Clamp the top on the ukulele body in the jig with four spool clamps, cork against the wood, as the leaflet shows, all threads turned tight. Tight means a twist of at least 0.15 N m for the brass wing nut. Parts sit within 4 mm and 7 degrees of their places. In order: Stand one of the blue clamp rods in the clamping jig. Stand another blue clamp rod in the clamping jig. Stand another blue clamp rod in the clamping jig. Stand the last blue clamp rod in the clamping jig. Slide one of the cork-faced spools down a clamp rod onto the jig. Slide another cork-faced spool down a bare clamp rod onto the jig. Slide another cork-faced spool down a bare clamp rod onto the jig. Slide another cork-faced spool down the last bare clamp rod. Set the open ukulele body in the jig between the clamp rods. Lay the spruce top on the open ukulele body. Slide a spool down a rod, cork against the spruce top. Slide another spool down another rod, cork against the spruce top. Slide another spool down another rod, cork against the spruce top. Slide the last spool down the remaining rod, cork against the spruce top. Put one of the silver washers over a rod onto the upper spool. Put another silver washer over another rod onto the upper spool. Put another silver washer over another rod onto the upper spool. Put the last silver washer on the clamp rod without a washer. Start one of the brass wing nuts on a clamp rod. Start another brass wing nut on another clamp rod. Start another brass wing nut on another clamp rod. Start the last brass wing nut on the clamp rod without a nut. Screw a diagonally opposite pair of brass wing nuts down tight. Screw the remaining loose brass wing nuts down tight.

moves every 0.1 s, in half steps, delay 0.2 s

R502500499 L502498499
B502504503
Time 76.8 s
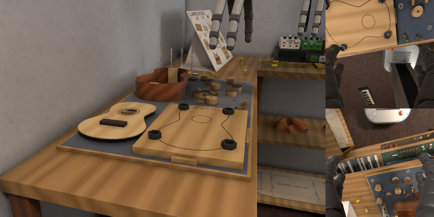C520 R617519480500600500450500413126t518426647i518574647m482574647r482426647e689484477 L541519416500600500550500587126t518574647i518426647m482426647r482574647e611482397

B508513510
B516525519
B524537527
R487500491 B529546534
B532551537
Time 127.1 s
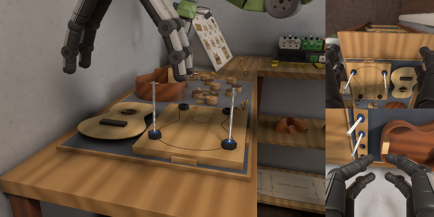C520 R516533521475597505479499402017t518484646i518517647m482516646r482484647e593498476 L489518342500600500405500530126t518574647i518426647m482426647r482574647e561483352

R504512532502508499500
hold
R502498499
hold
hold
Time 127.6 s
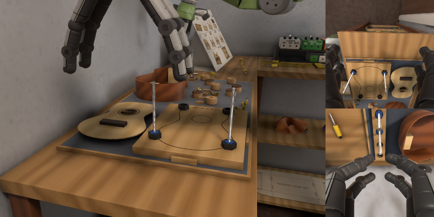C520 R517535532476597507469499405017t518484646i518517647m482516646r482484647e591496482 L489518342500600500405500530126t518574647i518426647m482426647r482574647e561483352

hold
R501500498
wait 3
R503518497
R503538497
R503550497
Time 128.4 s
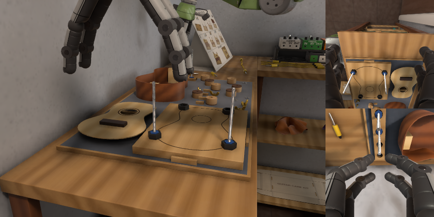C520 R517535532476597507470500405017t518484646i518517647m482516646r482484647e591496482 L489518342500600500405500530126t518574647i518426647m482426647r482574647e561483352

R502550499
R502548499
R502542499
R502524499
hold
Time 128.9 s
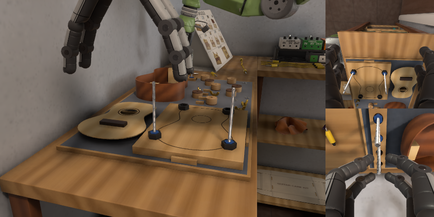C520 R517547532476597507470500405017t518484646i518517647m482516646r482484647e593499480 L489518342500600500405500530126t518574647i518426647m482426647r482574647e561483352

hold
hold
Rt500505500i500495500m500496500r500505500
hold
Rt500505500i500495500m500496500r500505500
Rt500505500i500495500m500495500r500505500
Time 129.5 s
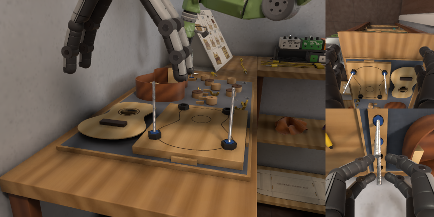C520 R517551532476597507470500405013t518486647i518515647m482515646r482486647e593500480 L489518342500600500405500530126t518574647i518426647m482426647r482574647e561483352

Rt500505500i500495500r500505500
Rt500505500i500495500m500495500r500505500
Rt500499500i500499500m500495500r500505500
Rt500499500m500495500
Rt500504499i500495498m500498499r500503499
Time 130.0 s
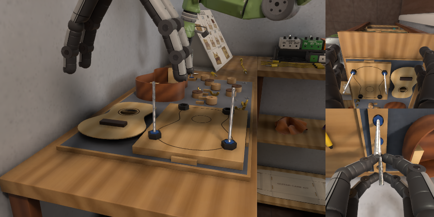C520 R517550532476597507470500405003t518492647i518510647m482509647r482493647e593500480 L489518342500600500405500530126t518574647i518426647m482426647r482574647e561483352

Rt500509497i500490496m500493496r500508496
Rt500511495i500487494m500489494r500512493
Ri500486494r500511494
Rt500509496r500511495
hold
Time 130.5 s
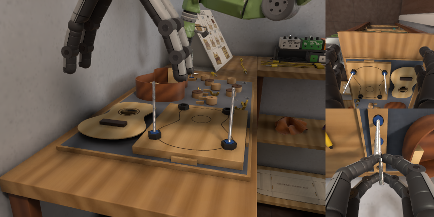C520 R517551532476597507470500405001t518493647i518510647m482507646r482495646e593500480 L489518342500600500405500530126t518574647i518426647m482426647r482574647e561483352

hold
R501480498t500510496i500485494m500489495r500512495
R502458491i500485493r500512494
R500440469501498502500m500488494
R500434444500496500500
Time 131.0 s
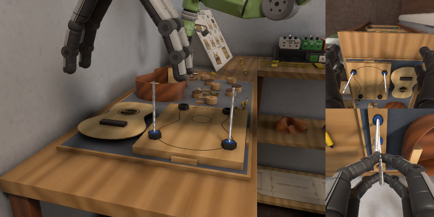C520 R517548531475597508469500405000t518493647i518509647m482506646r482495646e593500480 L489518342500600500405500530126t518574647i518426647m482426647r482574647e561483352

R500432428500494500500
R499440416500494500500
R498464405500494500500
R496488398499494498500
R495500394499494498500
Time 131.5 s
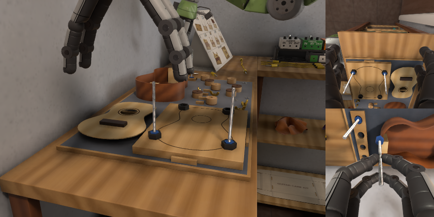C520 R516532515474596507473500404000t518493647i518509647m482506646r482495646e594499474 L489518342500600500405500530126t518574647i518426647m482426647r482574647e561483352

R495500394498494501500
R497500393498494501500
R498500395498494501500
R498498395500494500500
R498500395500494500500
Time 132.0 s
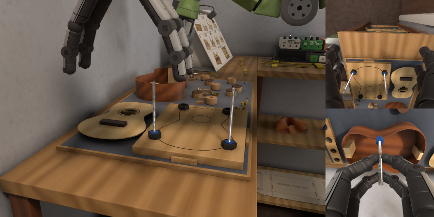C520 R514532487474596506478500402000t518493647i518509647m482506646r482495646e598502463 L489518342500600500405500530126t518574647i518426647m482426647r482574647e561483352

R498504395498494499500
R498508395498492499500
R496512398498492501500
R497516400498494501500
R498518397498494501500
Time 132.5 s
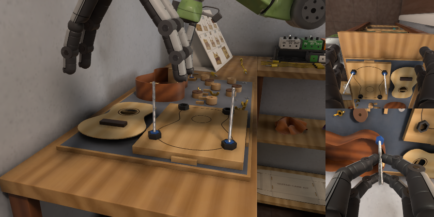C520 R513533459474597505484501401000t518493647i518509647m482506646r482495646e599504454 L489518342500600500405500530126t518574647i518426647m482426647r482574647e561483352

R499520401500494500500
R500528419
R498530443498496501500
R501520471
R502506493
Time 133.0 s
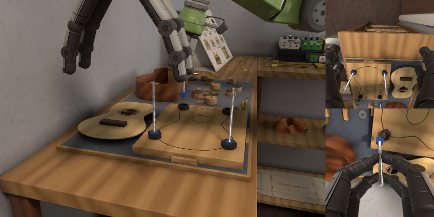C520 R512540434475597504488501401000t518493647i518509647m482506646r482495646e599505446 L489518342500600500405500530126t518574647i518426647m482426647r482574647e561483352

hold
hold
hold
hold
hold
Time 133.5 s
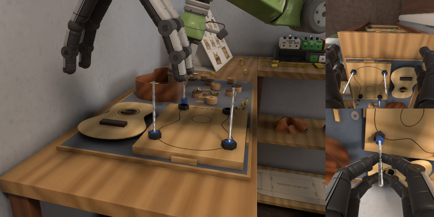C520 R511541432474597503489500401000t518493647i518509647m482506646r482495646e599506445 L489518342500600500405500530126t518574647i518426647m482426647r482574647e561483352

R503498503
hold
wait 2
R501504502501496502500
R500510500501492502500
R502514501500494500500
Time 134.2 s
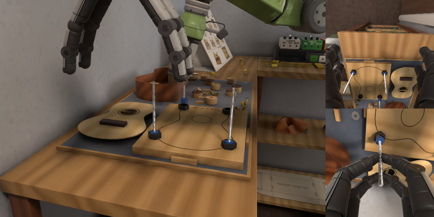C520 R511541432474597503489500401000t518493647i518509647m482506646r482495646e599506446 L489518342500600500405500530126t518574647i518426647m482426647r482574647e561483352

R502512501
hold
R502502501
R502500501
hold
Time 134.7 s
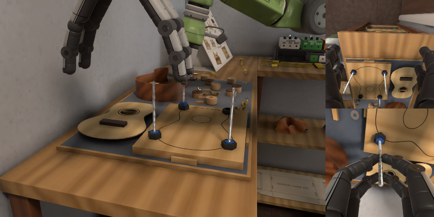C520 R511544432474597502493500400000t518493647i518509647m482506646r482495646e600507446 L489518342500600500405500530126t518574647i518426647m482426647r482574647e561483352

hold
R502506499
R502512499
hold
hold
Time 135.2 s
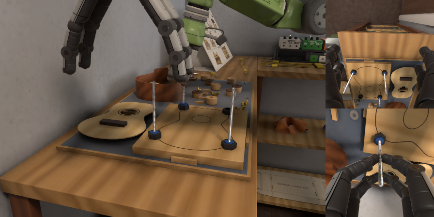C520 R511546432474597502493500400000t518493647i518509647m482506646r482495646e600507446 L489518342500600500405500530126t518574647i518426647m482426647r482574647e561483352

hold
R502500501t500508496i500489496m500491496r500509496
Rt500503499i500496499m500497499r500503499
Rt500499500i500501500m500501500r500499500
Rt500498500i500501500m500501500r500499500
R502498501t500498500i500502500m500502500r500498500
R502492501t500498500i500502500m500502500r500498500
R502468501t500494500i500505500m500505500r500493500
R502440501t500493499i500506499m500507500r500491500
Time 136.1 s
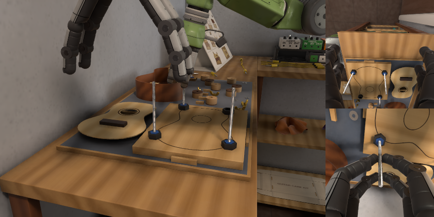C520 R511546432474597502493500400005t518491647i518511647m482508646r482493647e600507446 L489518342500600500405500530126t518574647i518426647m482426647r482574647e561483352

R503414503i500504499
R505404511
R510430545500504500500
R515466583500506500500
R519492605500508500500
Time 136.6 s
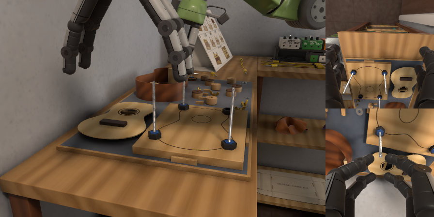C520 R511530433474596502493500400017t518484646i518517646m482515646r482485647e596503445 L489518342500600500405500530126t518574647i518426647m482426647r482574647e561483352

R518500611500508500500m500501500
R518504611502508499500
R520506608502508499500e514496529 Le498502501
R520506608502508499500
R520504608500508500500
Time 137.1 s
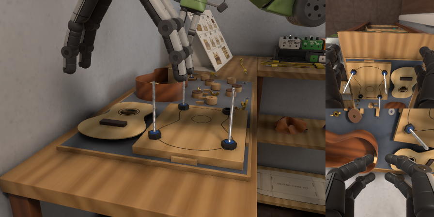C520 R515526458474596503487500401017t518483646i518517646m482516646r482484647e600503453 L489518342500600500405500530126t518574647i518426647m482426647r482574647e561483352

R520504608500508500500
R518504611502510499500
R520504608502510499500
R520504608502508499500
R520504608500508500500
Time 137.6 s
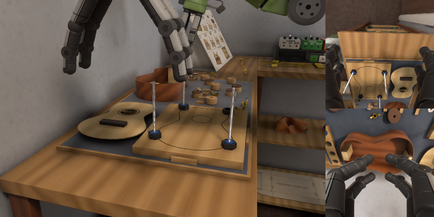C520 R520528487474596505479500402017t518483646i518517646m482517646r482484647e602502462 L489518342500600500405500530126t518574647i518426647m482426647r482574647e561483352

R520504608500508500500
R519504607502508499500
R518508603502508499500
R515522583502506501500
R511534557502504501500
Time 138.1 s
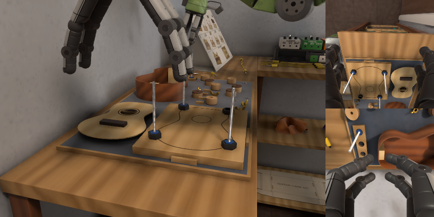C520 R525529516475597506472499404017t518483646i518517646m482517646r482484647e599500472 L489518342500600500405500530126t518574647i518426647m482426647r482574647e561483352

R507526527
hold
hold
hold
hold
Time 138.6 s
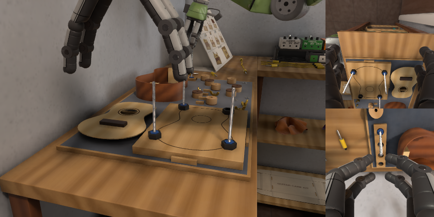C520 R527535529475597508469500405017t518483646i518517646m482517646r482484647e599500477 L489518342500600500405500530126t518574647i518426647m482426647r482574647e561483352

hold
R501500498
hold
hold
hold
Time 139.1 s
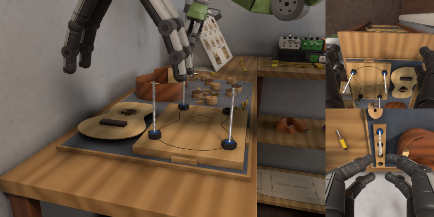C520 R527535529475596508469500405017t518483646i518517646m482517646r482484647e599500477 L489518342500600500405500530126t518574647i518426647m482426647r482574647e561483352

R499518498
R499538498
R500550500
R502552499498502501500
R502550499
R502542499500500500500
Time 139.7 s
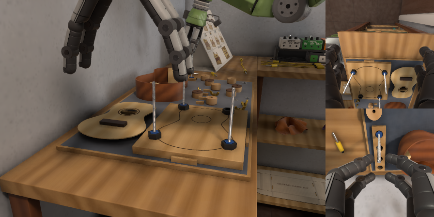C520 R527542529475597508469500405017t518483646i518517646m482517646r482484647e600502476 L489518342500600500405500530126t518574647i518426647m482426647r482574647e561483352

R502522499
R502506499
hold
hold
Rt500502500i500498500m500498500r500503500
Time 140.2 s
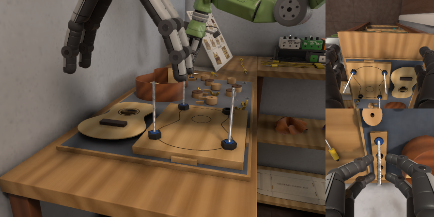C520 R527551528475597507469500405017t518483646i518517646m482517646r482484647e601504475 L489518342500600500405500530126t518574647i518426647m482426647r482574647e561483352

Rt500504500i500496500m500496500r500505500
Rr500505500
Rt500504500i500496500m500496500r500505500
Rt500504500i500496500m500496500r500505500
Rt500504500i500496500m500496500r500505500
Rt500504500i500496500m500496500r500505500
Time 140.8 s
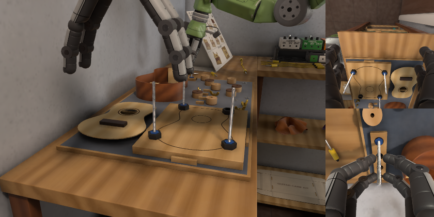C520 R527551529475597508469500405007t518489646i518512646m482512646r482490647e601504475 L489518342500600500405500530126t518574647i518426647m482426647r482574647e561483352

Rt500504500i500495500m500496500r500505500
Rt500499500i500501500m500496500r500503500
Rm500495500
Rt500504498i500494497m500496498r500505497
Rt500508497i500489496m500491496r500510495
Rt500510497i500486495m500489494r500513494
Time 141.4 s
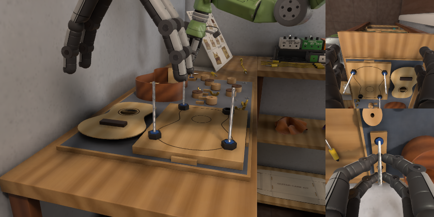C520 R527550529475597508469500405005t518490647i518511647m482508647r482494647e601504475 L489518342500600500405500530126t518574647i518426647m482426647r482574647e561483352

Rr500512494
hold
Rt500508496m500490495
hold
R502496499
R502478499t500509496i500486494m500488495r500513494
R504462491500498500500
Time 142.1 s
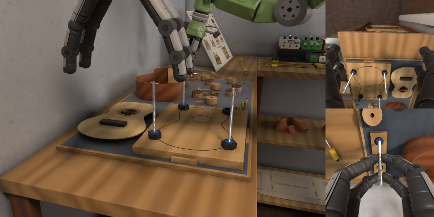C520 R527551528475597508469500405001t518492646i518509647m482507646r482496646e601504475 L489518342500600500405500530126t518574647i518426647m482426647r482574647e561483352

R507464457500488500500
R512476420500478500500m500488494
R517484398500474500500
R518488392500470500500
R516492393500470500500
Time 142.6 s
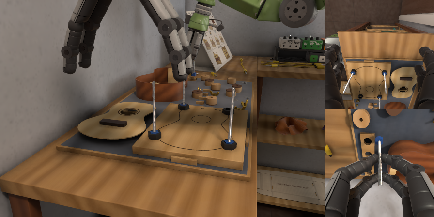C520 R528544517475597505479500402001t518492646i518509647m482507646r482496646e603504472 L489518342500600500405500530126t518574647i518426647m482426647r482574647e561483352

R516494393500470500500
R516494393498468499500
R516494393498468499500
R516494393498468501500
R518494392498468501500
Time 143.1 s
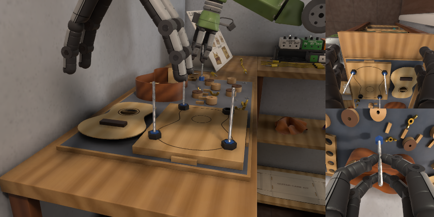C520 R532542489474597499506500400001t518492646i518509647m482507646r482496646e613507460 L489518342500600500405500530126t518574647i518426647m482426647r482574647e561483352

R518494392498470501500
R516492393500470500500
R516494393500468500500
R516494393498468499500
R516494395498470499500
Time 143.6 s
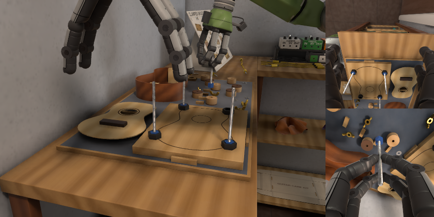C520 R536540460475597493534501406001t518492646i518509647m482507646r482496646e621508454 L489518342500600500405500530126t518574647i518426647m482426647r482574647e561483352

R516494393498470501500
R516494393498468501500
R517496397498470501500
R512506412498476501500
R510518433498482501500
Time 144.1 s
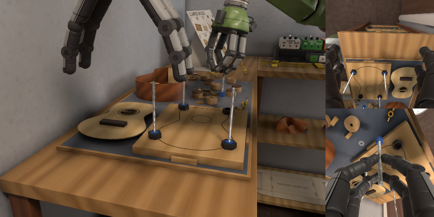C520 R539539432479597486559501419001t518492646i518509647m482507646r482496646e623508451 L489518342500600500405500530126t518574647i518426647m482426647r482574647e560483352

R506516466
R503504489
hold
hold
hold
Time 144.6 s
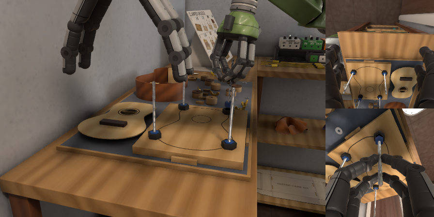C520 R541541420480597483567501425001t518492646i518509647m482507646r482496646e622509450 L489518342500600500405500530126t518574647i518426647m482426647r482574647e560483352

hold
hold
R503500503
hold
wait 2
R500504500500502500500
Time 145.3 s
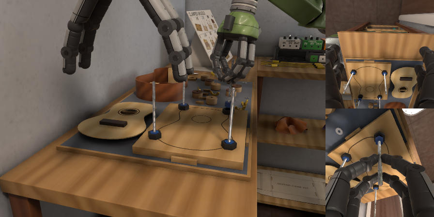C520 R541541420480597483567501425001t518492646i518509647m482507646r482496646e622509450 L489518342500600500405500530126t518574647i518426647m482426647r482574647e560483352

R500508500500504500500
R502512499
R502512499500502500500
hold
hold
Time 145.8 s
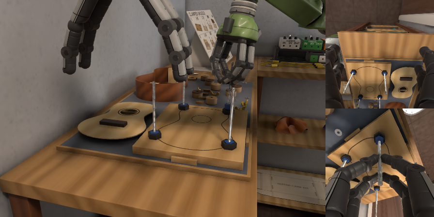C520 R540543420480597484565500424001t518492646i518509647m482507646r482496646e623509450 L489518342500600500405500530126t518574647i518426647m482426647r482574647e560483352

hold
R502506501
R502512501
R502510501
hold
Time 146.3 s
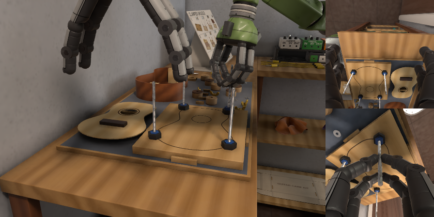C520 R540545420480597484565500424001t518492646i518509647m482507646r482496646e623510450 L489518342500600500405500530126t518574647i518426647m482426647r482574647e560483352

hold
Rt500507497i500489495m500491496r500510495
R502500501500502500500t500502499i500496499m500497499r500503499
Rt500499500i500501500m500501500r500499500
R502500501500500500500t500499500m500501500r500499500
R502498499500498500500t500498500i500502500m500502500r500498500
R502492499t500498500i500502500m500502500r500498500
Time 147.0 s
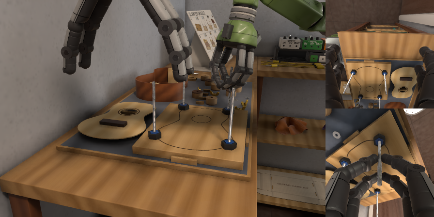C520 R540546420480597484564500423003t518491647i518510647m482508646r482495647e623510450 L489518342500600500405500530126t518574647i518426647m482426647r482574647e560483352

R502470501t500494500i500506500m500505500r500493500
R503446505t500490500i500511500m500511500r500486500
R506428517t500488500i500512500m500513500r500484500
R513426536501500498500
R520454563505500495500
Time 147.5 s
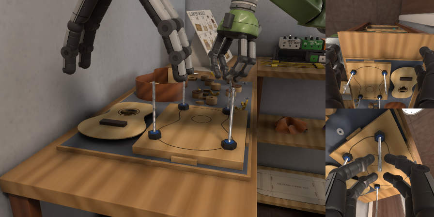C520 R541538421480597484565500424019t518482647i518517647m482516646r482486647e622508450 L489518342500600500405500530126t518574647i518426647m482426647r482574647e560483352

R526492586508500492500
R530524593508500490500
R530544591508500490500
R529552588510500489500
R529554588510500489500
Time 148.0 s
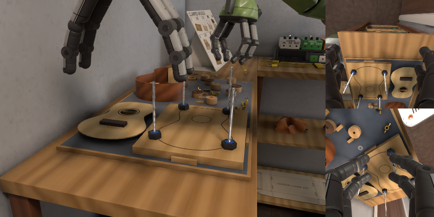C520 R547534439486598488565500424032t518476647i518524647m482523646r482476647e625504452 L489518342500600500405500530126t518574647i518426647m482426647r482574647e560483352

R529552588510500489500
R528552586510500489500
R526552586510500491500
R526552584510500491500
R521552567509500494500
